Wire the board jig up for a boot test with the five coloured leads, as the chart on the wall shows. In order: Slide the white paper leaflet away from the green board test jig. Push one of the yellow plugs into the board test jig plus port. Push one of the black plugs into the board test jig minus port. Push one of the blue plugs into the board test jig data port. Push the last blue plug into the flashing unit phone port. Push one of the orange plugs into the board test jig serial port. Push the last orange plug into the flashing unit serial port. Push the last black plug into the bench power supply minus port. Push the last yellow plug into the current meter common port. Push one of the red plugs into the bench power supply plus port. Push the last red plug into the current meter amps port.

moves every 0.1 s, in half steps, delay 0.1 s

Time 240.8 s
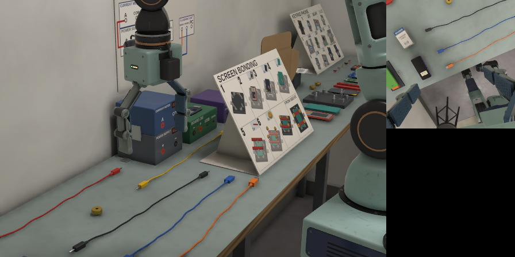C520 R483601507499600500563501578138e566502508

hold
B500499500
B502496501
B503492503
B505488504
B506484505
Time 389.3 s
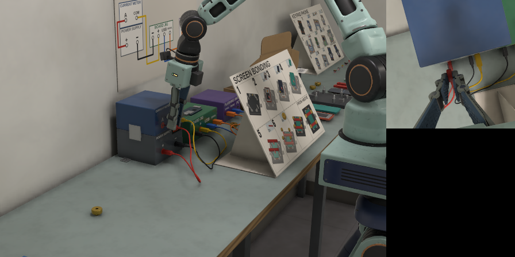C520 R486635635481598511549500587011e572519624

R479500512
R472498517
R472496517
R476496514
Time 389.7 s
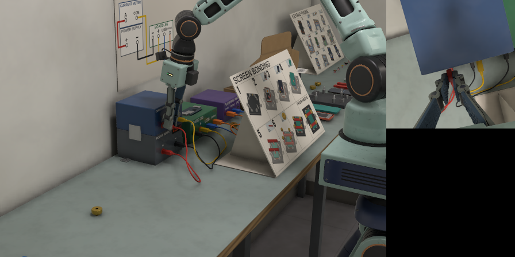C520 R483636636483598510549500587011e569522626

hold
R495498504
R502498499
R504496499
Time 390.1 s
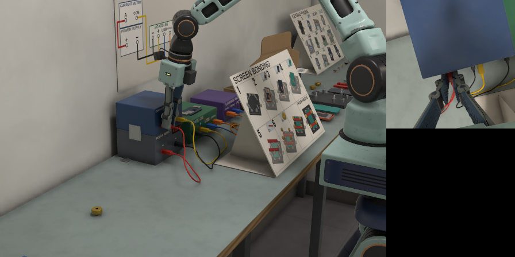C520 R482636637482598510549500587011e570521626

R504496499
hold
hold
R502498499
R500500500500500500514
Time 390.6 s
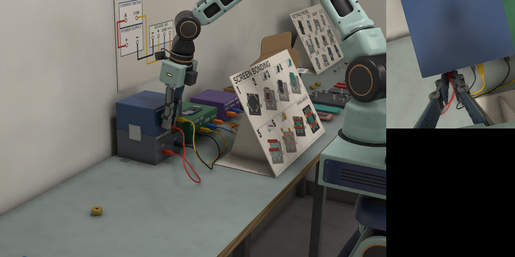C520 R482636637481598510549500587011e570520626

hold
hold
hold
hold
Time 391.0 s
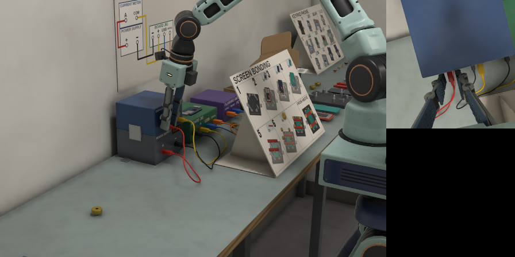C520 R482636637481598510549500587025e570520626

R503490498
R511476494500500500504
R520454490e531476488
R526436487499500498512e540470483
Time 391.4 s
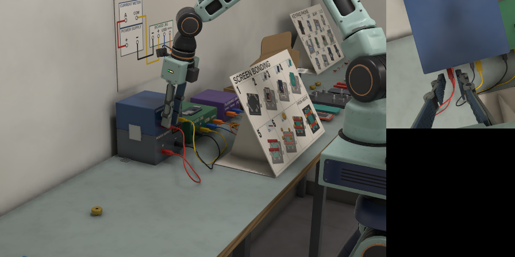C520 R485630635481598510549500587029e574517624

R531432488499500496500e540470479
R531436491497500492517e535474477
R529442492495500491500e531480481
R528442493495500491519
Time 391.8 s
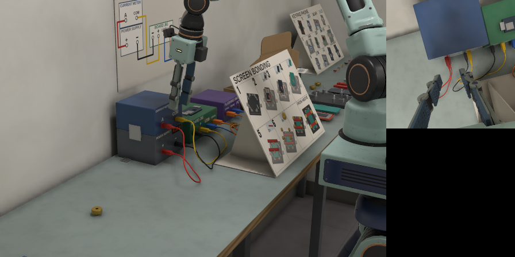C520 R491616633485598509549500587052e582511619

R529444495495500491500
R526446495497500492512
R522456495496500495500
R516470498496500495500
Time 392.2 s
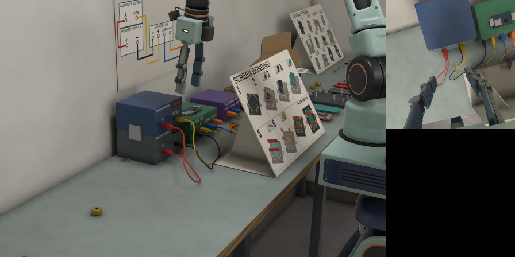C520 R497605632489599506549500587069e587508614

R507486499
hold
hold
hold
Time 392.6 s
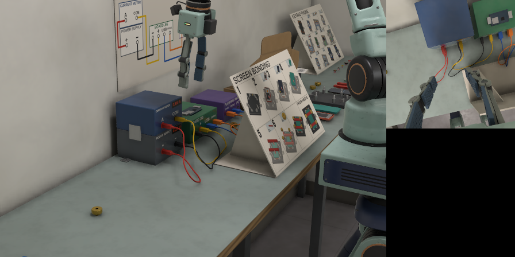C520 R498603632491599505549500587069e588507614

hold
hold
hold
hold
